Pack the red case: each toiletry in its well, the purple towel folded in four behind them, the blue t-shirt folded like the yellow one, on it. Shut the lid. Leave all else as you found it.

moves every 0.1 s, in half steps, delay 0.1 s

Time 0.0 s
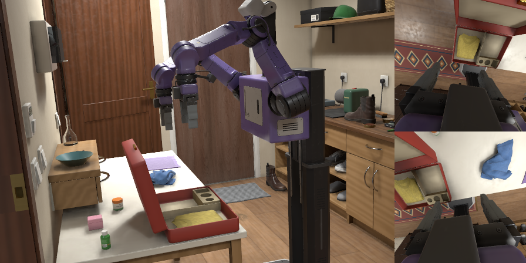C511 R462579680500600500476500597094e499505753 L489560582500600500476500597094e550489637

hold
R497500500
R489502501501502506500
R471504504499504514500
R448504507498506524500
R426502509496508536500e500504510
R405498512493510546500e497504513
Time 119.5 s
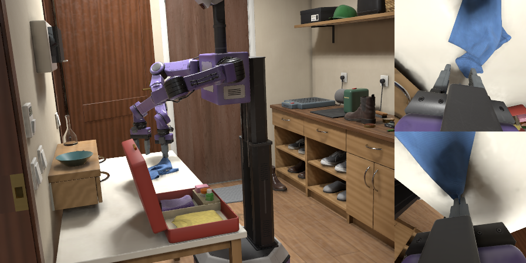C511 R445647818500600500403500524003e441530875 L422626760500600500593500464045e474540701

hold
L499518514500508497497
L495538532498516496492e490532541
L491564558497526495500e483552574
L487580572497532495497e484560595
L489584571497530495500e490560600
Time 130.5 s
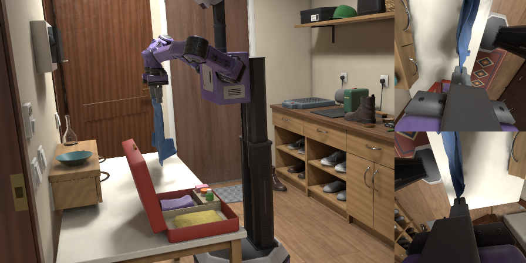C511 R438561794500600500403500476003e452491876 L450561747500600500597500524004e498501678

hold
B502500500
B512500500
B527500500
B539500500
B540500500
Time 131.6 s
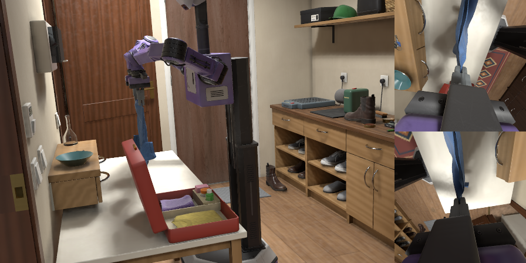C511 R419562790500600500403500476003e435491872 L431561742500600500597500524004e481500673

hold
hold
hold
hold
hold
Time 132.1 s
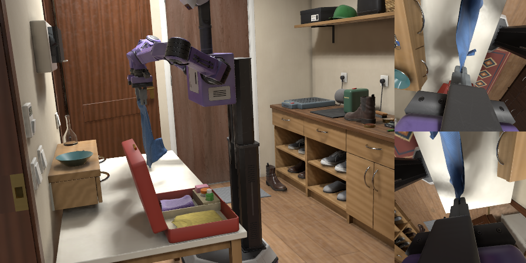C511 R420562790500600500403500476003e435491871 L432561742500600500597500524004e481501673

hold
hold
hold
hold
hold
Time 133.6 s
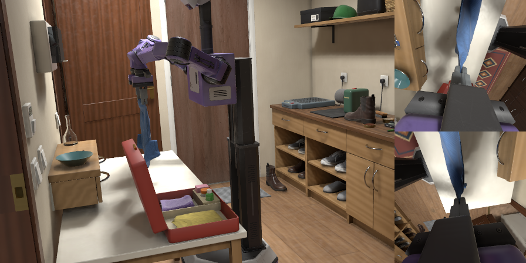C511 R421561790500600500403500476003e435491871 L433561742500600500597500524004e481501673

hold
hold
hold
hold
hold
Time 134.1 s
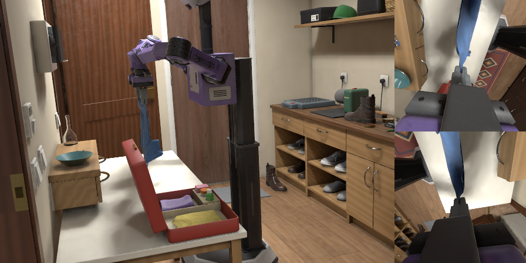C511 R421561790500600500403500476003e435491871 L433561742500600500597500524004e481501673

hold
hold
hold
hold
hold
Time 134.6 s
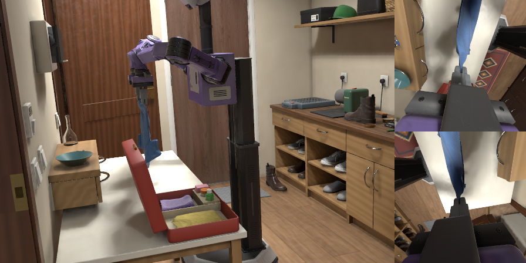C511 R421561790500600500403500476003e435491871 L433561742500600500597500524004e481501673

hold
hold
hold
hold
hold
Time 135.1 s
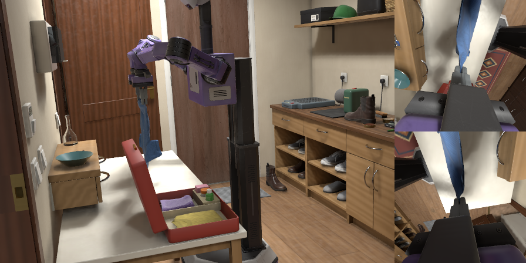C511 R421561790500600500403500476003e435491871 L433561742500600500597500524004e481501673

hold
hold
hold
hold
hold
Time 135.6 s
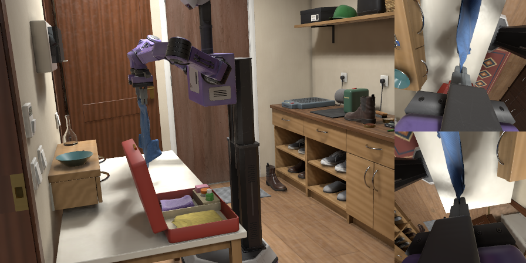C511 R421561790500600500403500476003e435491871 L433561742500600500597500524004e481501673

hold
hold
hold
hold
hold
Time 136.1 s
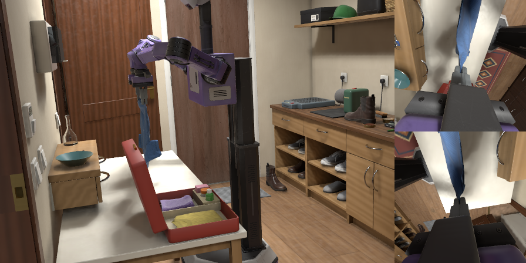C511 R421561790500600500403500476003e435491871 L433561742500600500597500524004e481501673

hold
hold
hold
hold
hold
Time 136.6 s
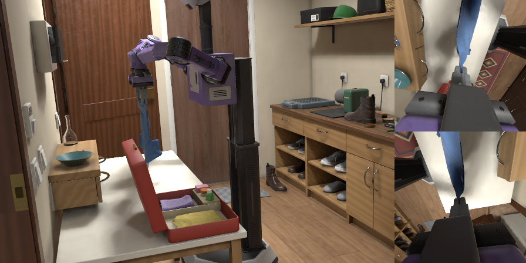C511 R421561790500600500403500476003e435491871 L433561742500600500597500524004e481501673

hold
hold
hold
hold
hold
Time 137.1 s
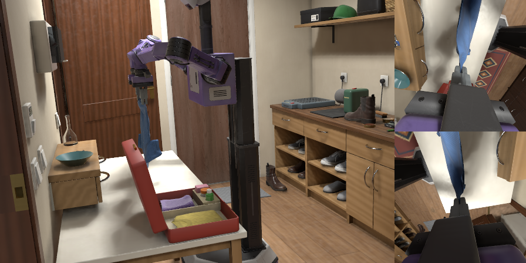C511 R421561790500600500403500476003e435491871 L433561742500600500597500524004e481501673

hold
hold
hold
hold
hold
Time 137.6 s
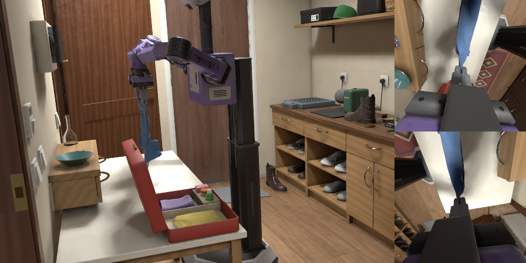C511 R421561790500600500403500476003e435491871 L433561742500600500597500524004e481501673

hold
hold
hold
hold
hold
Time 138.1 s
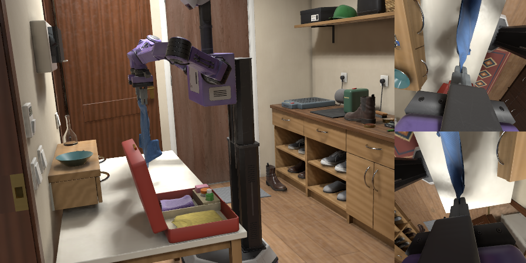C511 R421561790500600500403500476003e435491871 L433561742500600500597500524004e481501673

hold
hold
hold
Re488524505
Re480542509
Re474556510
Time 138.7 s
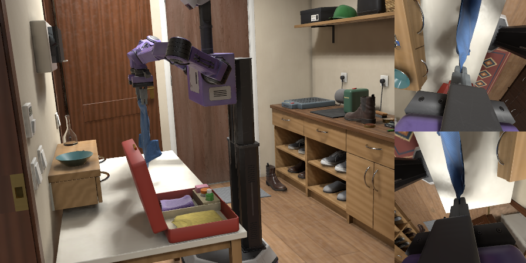C511 R421561790500600500403500476003e434494872 L433561742500600500597500524004e481501673

Re478552508
R504502498500502500500 L500500497500502500500
R508502494500506500500 L498500493500506500500
R517502488500512497500 L494502485500512500500
R524502481500516497500 L492504478500516497500
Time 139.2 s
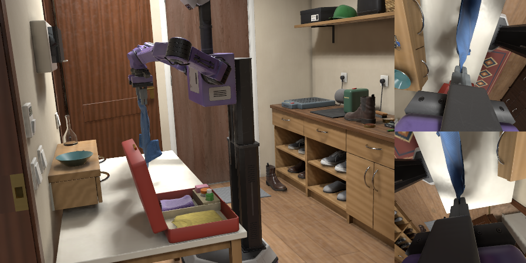C511 R422561789500600500402500479003e431500872 L432561741500600500598500521004e481501673

R532504474499522494500e493494476 L489506473500522497500
R537508468499526494500 L487506469500526497500
R542508465499532492500 L485508465500530497500
R547508461499534492500 L485508462498534496500
R550508458499538492500 L485508459498536496500
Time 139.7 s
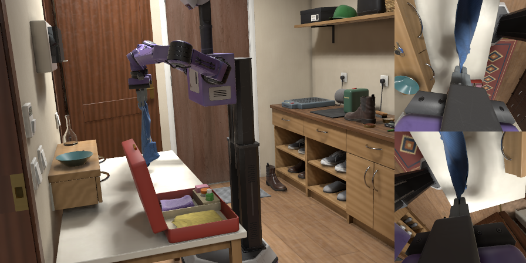C511 R430563782505600499400505499003e430497866 L429563735502600500600498501004e482505670

R552508455499538492500 L486510457498538496500
R552510452499540492500e498484455 L486510457501540496500e506528487
R553510451499540492500e500486453 L485510459501540496500e505528488
R552510449499540492500e500486453 L488510461498540496500e503526490
R551510451498538493500e502484453 L488510464498538496500
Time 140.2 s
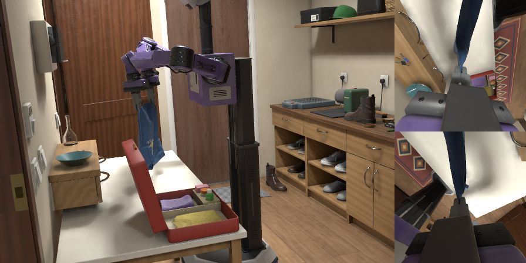C511 R441565772510599497405510528003e430493856 L426565726505600498596494472004e483510668

R546508453498538493500e503486456 L491508470500538497500
R542508455498536493500 L494510472500536497500
R539508452497534495500 L498508477498534499500
R537508448497534495500 L499508479497534497500
R538508444494536495500 L498508480497536497500
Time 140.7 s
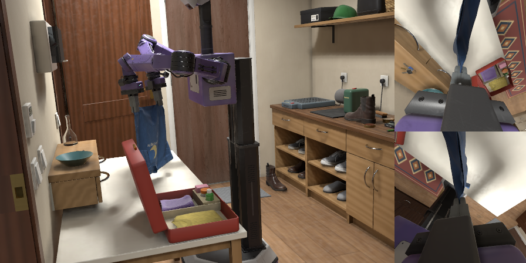C511 R450567761513599492416515552003e431489845 L425567720507600496585492448004e484513666

R541510438494538495500e512490448 L498510480498538499500
R542510433492538494500 L500510482498540499500
R543510432492540494500 L500510482498540499500
R541510431492540494500 L500510482497540497500
R541510431492540494500e527486439 L500510482497540497500
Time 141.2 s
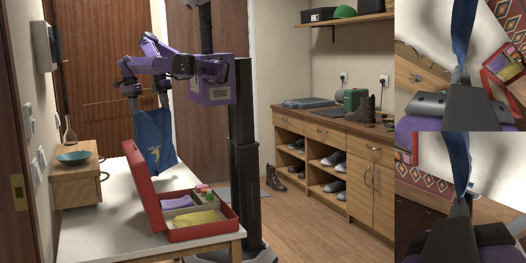C511 R459569747513598484435521573003e434486833 L424569716506600493566490426004e485516665

R540508429491540495500e527488439 L501510483497540497500
R539508431491538495500 L500510484497540497500
R537508432493538496500 L500510484496538499500e504518495
R536508437493534496500 L499508486497534500500
R531506440493532496500e529498452 L500508487498530499500
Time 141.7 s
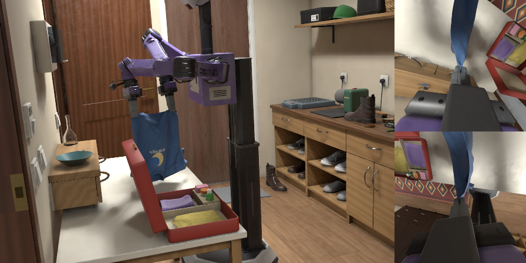C511 R467571733511597476459526587003e441484820 L424571712505599488542487410003e486519664

R527506448493528496500e524500458 L500506490498528499500
R523506457494524498500e522500464 L499506492498524499500
R518504466494520498500 L499506494498520499500
R513502475496516499500 L501504496498514499500
R510502482 L500500497499510502500
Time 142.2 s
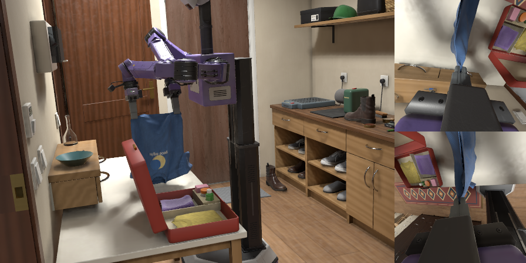C511 R471572723508595471475530592003e446484812 L424572710504599487526486405003e487521664

R506502489498506499500 L500500500499506502500
R503500497 L500500500
hold
hold
hold
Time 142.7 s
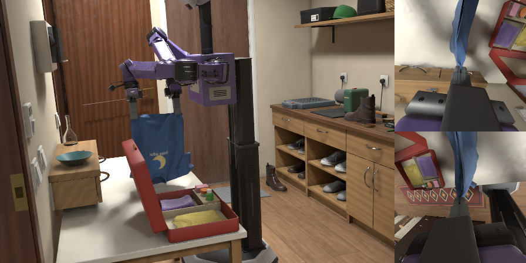C511 R472572722507595470477531592003e447483811 L424573710503599486524486404003e487521663

hold
hold
hold
hold
hold
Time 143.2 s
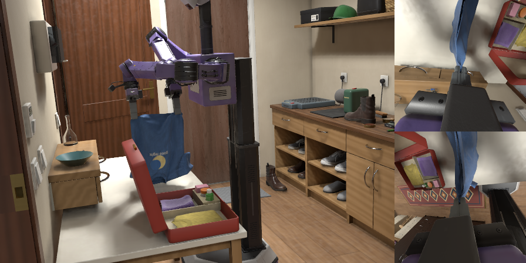C511 R472572722507595470477531592003e447483811 L424573710503599486524486404003e487521663

hold
hold
hold
hold
R499518502 L500518503
R499538504 L498538506
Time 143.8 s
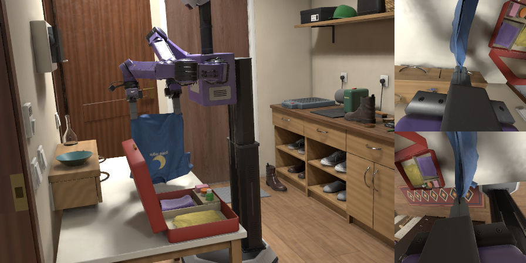C511 R472572722507595470477531592003e447483811 L424573710503599486524486404003e487521663

R498556509 L497556510
R496562515 L496562515e489532504
R493560525 L494560523e480534509
R491554534 L491554534
R487548544e489504507 L487548541
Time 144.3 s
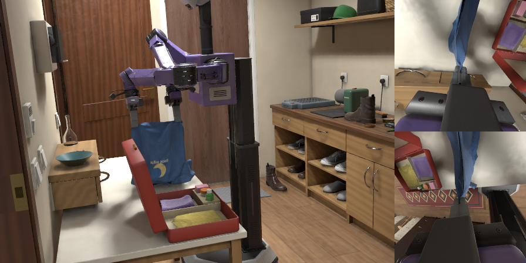C511 R471584725508595470477531592003e447486809 L424584713503599486524486404003e483527665

R485546547 L485546547
R481548549 L482548547
R478550549 L478550549
R472556550 L472556550503500500500
R467560553 L467560553
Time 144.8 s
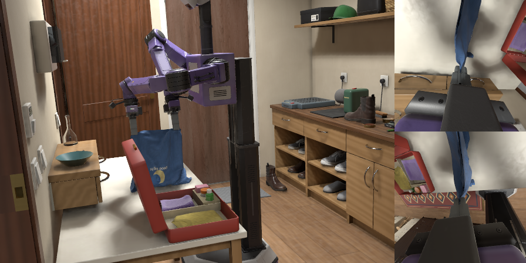C511 R468595735508595470477531592003e445486811 L420595723503599486524486404003e475532671

R462562556 L463562555504500501500e455538546
R460562555 L460562555e459542547
R461556551 L461556551503502503500e466544545
R464550543 L463550545503502503500e470536543
R471538536 L471538536503500503500
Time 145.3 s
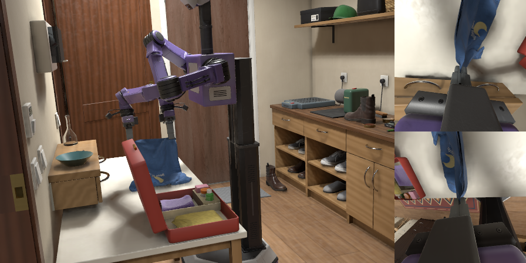C511 R459608746508595470477531592003e443488811 L412608734504599488524488404003e466540681

R480528525 L480528525503500503500
R489516514 L489514514
hold
hold
hold
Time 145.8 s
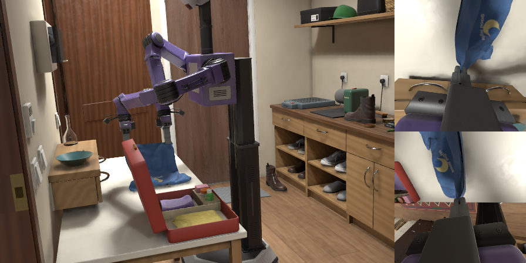C511 R456613750508595470477531592003e443489810 L408612738502599490524489404003e464542685

hold
L500500500
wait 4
R502488494e490502512 L502490494
R506476487 L506476487
R510458475 L512456473
R516442464498500499500 L515440463498500499500
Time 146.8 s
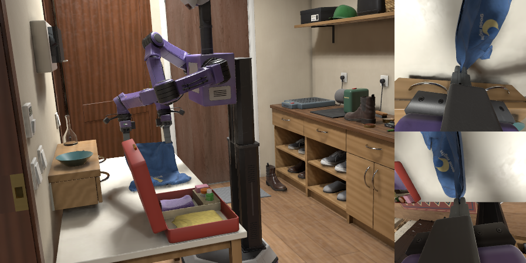C511 R457610749507595470477531592003e441489813 L409610737502599490524489404003e465540682

R521426452497500500500 L521426452e526460462
R524418445496500499500 L524418445e536462457
R525416441496500499500e500488516 L525416441498500499500
R524420439496500499500 L527420439
R525426438494500498500 L525426438497500497500
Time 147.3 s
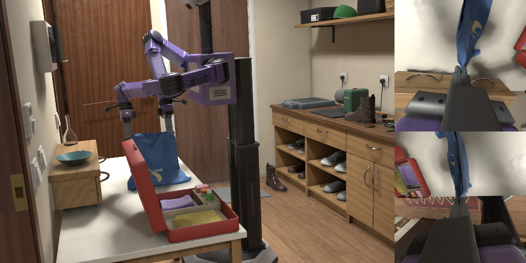C511 R461594738508594468477533592003e442486816 L413594726502599489524489404003e473532673

R525432435494500498500 L525432435
R530434429493500496500 L527434429
R531436424491500498500 L531436422
R531438422490500497500e513506475 L531440422498500499500
R530446426490500497500e512508473 L530446426
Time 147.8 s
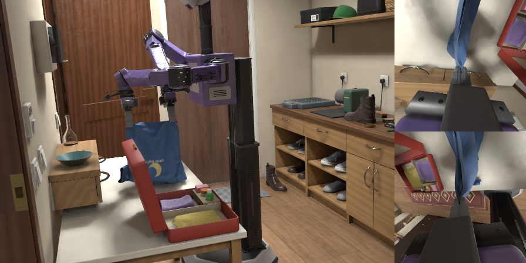C511 R467579723509593463478538590003e445485812 L419580711503599488524488404003e484524665

R523458441491500498500e509510476 L523458441497500497500
R516470459 L516470459
R508482478496500499500 L508484478
hold
R500496497 L501496498
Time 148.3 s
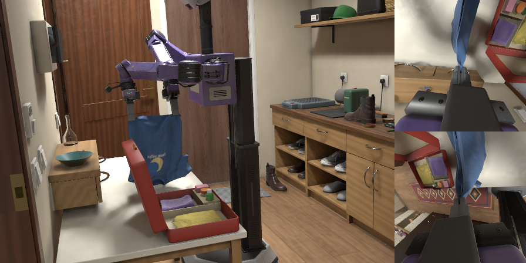C511 R471572713510591459478542588003e446487809 L423572701504599487524486404003e490522662

hold
hold
hold
L500500500
hold
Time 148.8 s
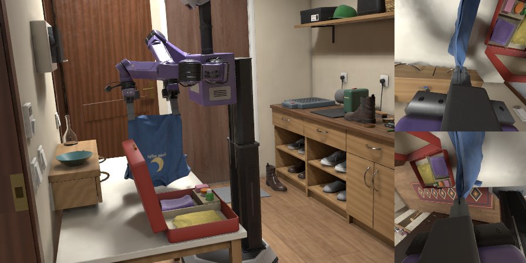C511 R471572712510591459478542588003e446487809 L423572701504599486524486404003e490522662

hold
hold
hold
hold
hold
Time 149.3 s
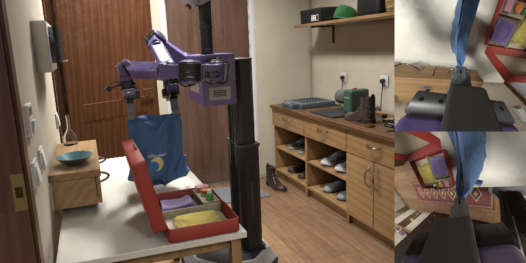C511 R471572712510591459478542588003e446487809 L423572700504599487524486404003e490522662

hold
hold
hold
R497506513 L497506513
R494514526502500501500 L494514526
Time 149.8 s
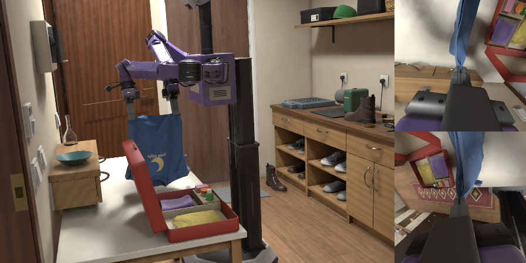C511 R471572712510591459478542588003e446487809 L423572701504599487524486404003e490522662

R489524542 L489524542
R487528554503500500500 L486528555e466514516
R483530561504500501500 L483528561
R484528564 L484526564502502501500
R484526564504500501500e486490535 L482526566
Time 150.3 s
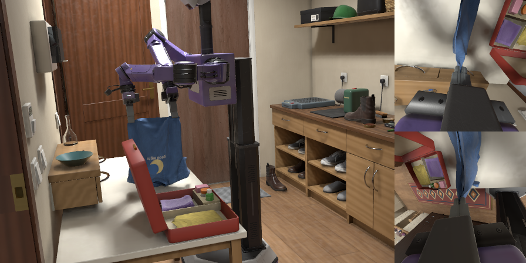C511 R468577722510591460478541589003e444484815 L420577710504599486524486404003e482524666

R484526567504500501500e485492537 L482526566503500503500
R481528567507500501500 L481528567503500503500
R479532570 L480532569
R479542573504500501500 L479540573504500501500e455524536
R479550576504500501500e496496520 L478550575506500502500e456532541
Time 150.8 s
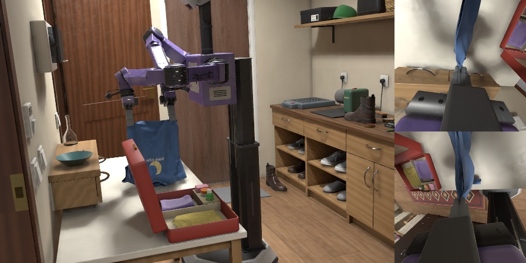C511 R464583737509593464477538590003e442482823 L416583725503599488524487404003e473526673

R478556575504500501500e495494519 L479556576e459538541
R479554570504500501500e495496512 L479554570507502504500
R482546557 L482546557
R486534543503502500500 L486534543506500502500
R493520525 L491520524
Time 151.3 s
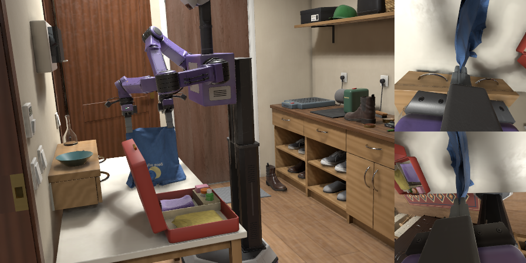C511 R460594751509593466477535591003e441481825 L412594739502600492524492403003e465533681

hold
R500502503502500501500
hold
hold
R500500500
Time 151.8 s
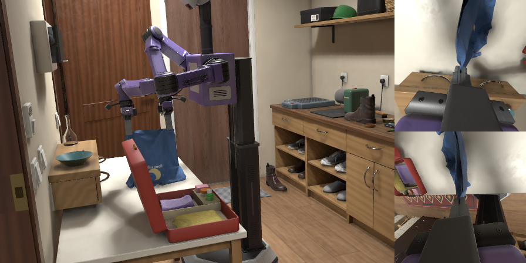C511 R459596754508594467477534591003e441481825 L411596741502600493524493403003e465534682

hold
Re516488490
Re535476477
Re548470470
Re548472470
Re542478475
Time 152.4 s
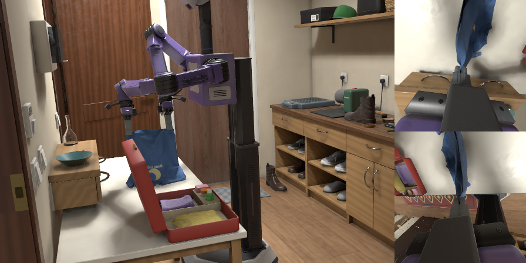C511 R459596754508594467477534591003e448477821 L411596742502600493524493403003e465534682

Re536482478
Re531486481
Re528488484
Re525490485
R500500500e521492487 L502500501
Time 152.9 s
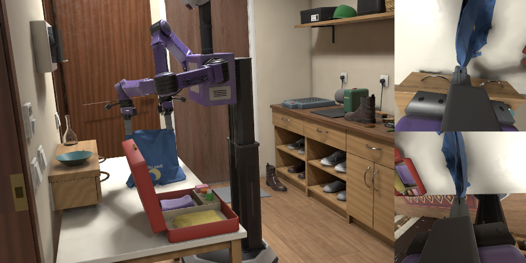C511 R459596754508594467477534591003e455474817 L411596742502600493524493403003e465534682

R498506506e510498490 L498506506
R493516515e499504494 L494516516502500501500
R487532531502500501500e484514497 L486532530504500501500
R480546543503500500500e474522497 L480544543507500501500
R476556555503500500500e466528498 L476558555509502502500
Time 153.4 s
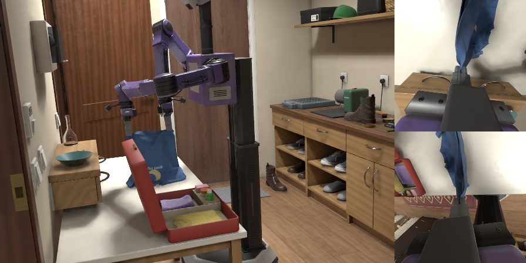C511 R458600757508594467477534591003e454475815 L410600745502600494525494403003e463537685

R475564562504500501500 L475566562510502503500
R474568567 L474570567509500505500
R474570567 L474570567509500505500
R476568563 L476566563510500503500e487548551
R479564560e458546501 L479562558510500503500
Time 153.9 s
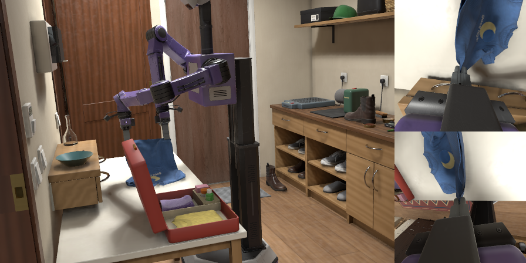C511 R452614770508595469477532592003e444484816 L405614758500600501524501403003e458546696

R483560556e463544501 L481560554510500503500
R484558554e465546502 L482560553509500505500
R485560553e462550508 L484560554507500504500
R484560554e461552512 L484560554507500504500
R484560554e462554518 L484560554507500504500
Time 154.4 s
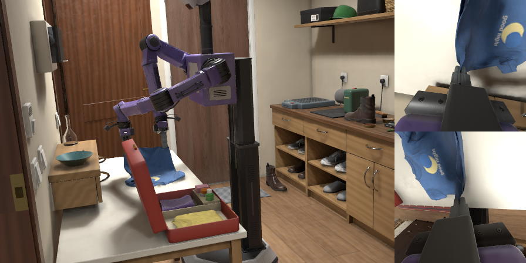C511 R449627782508595469477532592003e435495818 L401627770499600507524507403003e457555707

R485556553e464552522 L485558550507500504500
R487554551e468550520 L486554548509500505500
R488550547e470548524 L488548547510500503500
R489546545 L489546545510500503500
R489544542 L489544542510500503500
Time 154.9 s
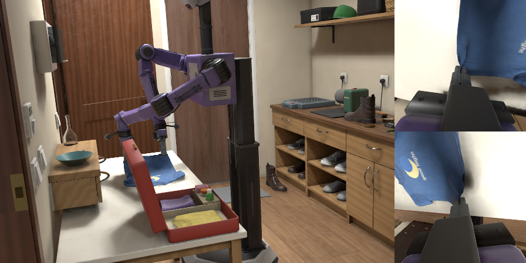C511 R445639792508595469477532592003e428506823 L398639781497599513524514404003e457561718

R490540541 L490542541510500503500
R488538540 L491538539
R491534539 L491534539506500502500
R491532539 L490530538
R491528536 L491526536503500503500
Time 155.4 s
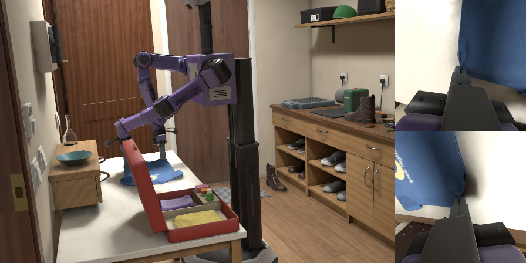C511 R443647801508595469477532592003e423514830 L395647789496598519524520405003e458564730

R492522532 L492522532
R494514521 L495514522
hold
hold
hold
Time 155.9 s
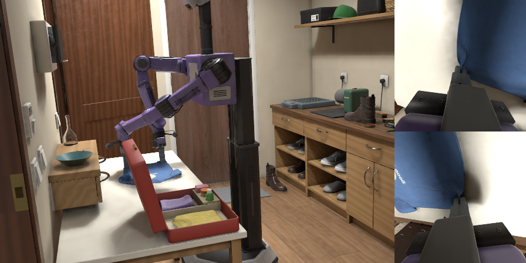C511 R442651806508595469477532592003e422517833 L394651795495598520524521405003e459564738

hold
hold
R502500501502500501510 L500500500500500500510
R500498503502500501504 L500500500500500500503
L499498502500500500505
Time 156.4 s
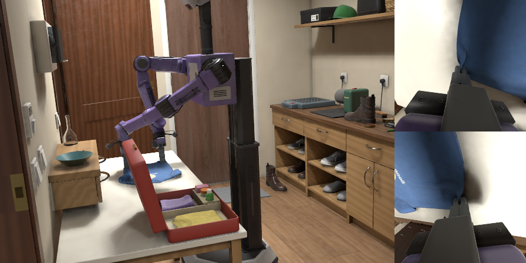C511 R442651807507595470477531592013e422517832 L394651794495598520524521405013e459564738

R499496502
R499496504498500499513 L499496504500500500507
R499496504 L499496504
R498486506500500500505 L502486504500500500504
R498470509 L507470504
